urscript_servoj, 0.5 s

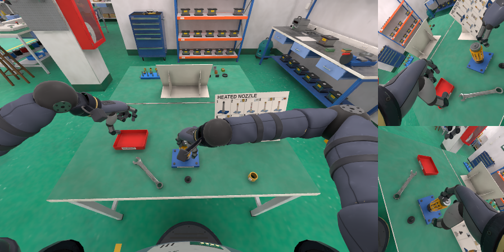R joints 83 32 -94 128 48 -68 64, 414 7 227, 0 0 -100, 76 64 0, 57, tips 15 11 124, 23 83 126, 6 83 126, -10 40 66, -21 39 59. L joints 55 69 -44 127 73 -73 23, 466 239 309, 0 0 -100, -87 49 0, 38, tips 15 -10 114, 15 -83 115, 7 -44 74, -10 -40 66, -21 -39 60. Torso joints 775. Base. Head 0 48. Camera 129 0 685, 67 0 -74, 0 -100 0
servoj([1.4525, 0.5564, -1.6466, 2.2315, 0.8370, -1.1867, 1.1101]) # right
rq_move(103) # right
set_thumb([0.015, 0.011, 0.124]) # right
set_index([0.023, 0.083, 0.126]) # right
set_middle([0.006, 0.083, 0.126]) # right
set_ring([-0.010, 0.040, 0.066]) # right
set_little([-0.021, 0.039, 0.059]) # right
servoj([0.9634, 1.1964, -0.7705, 2.2140, 1.2767, -1.2793, 0.4077]) # left
rq_move(154) # left
set_thumb([0.015, -0.010, 0.114]) # left
set_index([0.015, -0.083, 0.115]) # left
set_middle([0.007, -0.044, 0.074]) # left
set_ring([-0.010, -0.040, 0.066]) # left
set_little([-0.021, -0.039, 0.060]) # left
set_torso([0.775])
set_base([0.000, 0.000, 0.0000])
set_head([0.0008, 0.8373])

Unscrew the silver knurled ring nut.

servoj([1.4217, 0.4380, -1.6265, 2.1862, 0.7434, -1.4673, 1.4744]) # right
set_thumb([0.015, 0.010, 0.125]) # right
servoj([0.9596, 1.1979, -0.7718, 2.2145, 1.2741, -1.2749, 0.4075]) # left
rq_move(153) # left
set_ring([-0.010, -0.040, 0.065]) # left
set_torso([0.777])
